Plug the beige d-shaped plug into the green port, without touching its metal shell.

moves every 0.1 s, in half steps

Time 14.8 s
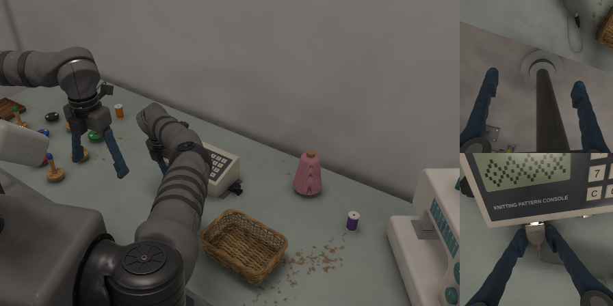C537 R451741529511598515583499444030e477658445 L420674462500600500589500455124e337614467

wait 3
R502502504500500500510
R502502504500500500528
hold
R503502505
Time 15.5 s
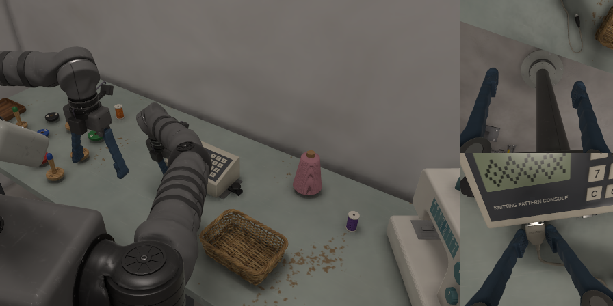C537 R451741530512598515583499444037e477659445 L420674462500600500589500455124e337614467

hold
hold
hold
R499498498
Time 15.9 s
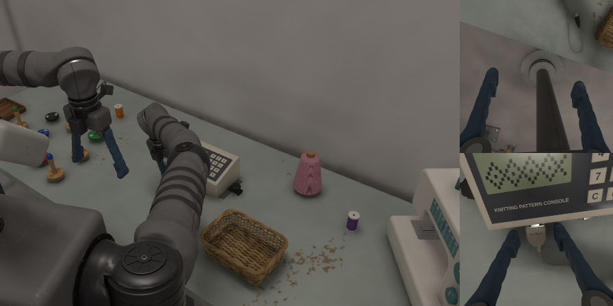C537 R451741530511598515583499444058e476659445 L420674462500600500589500455124e337614467

R498490496
R497478495
R493458490
R490440485
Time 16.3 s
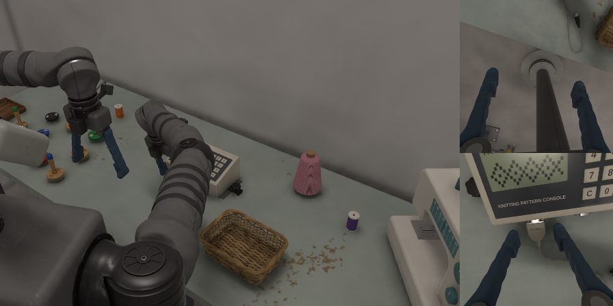C537 R450736529512598515583499444058e479656445 L420674462500600500589500455124e337614467

R484420479
R482408475
R482408475
R486418478
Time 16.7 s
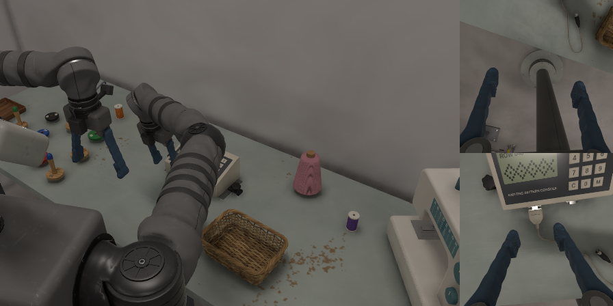C537 R447720525512598516583499444058e485646445 L420674462500600500589500455124e337614467

R489440483
R492460489
R496480493
hold
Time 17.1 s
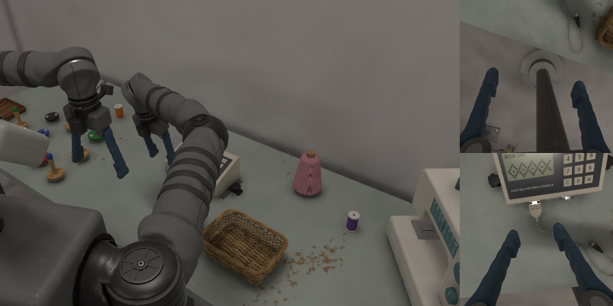C537 R446714523512598515583499444058e486640445 L420674462500600500589500455124e337614467

hold
hold
hold
hold
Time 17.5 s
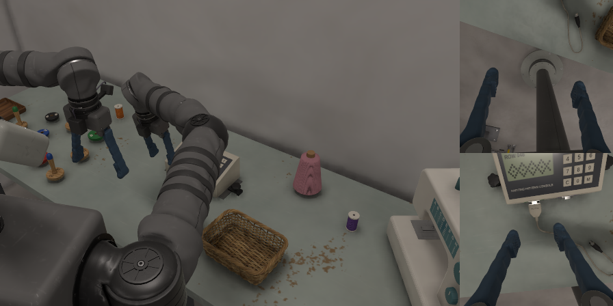C537 R446713523511598515583499444058e486640445 L420674462500600500589500455124e337614467

hold
hold
hold
hold
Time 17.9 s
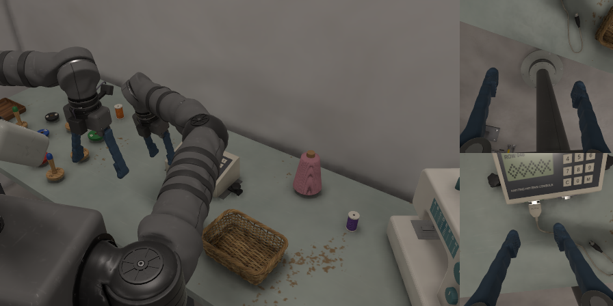C537 R446714523511598515583499444058e486640445 L420674462500600500589500455124e337614467

done
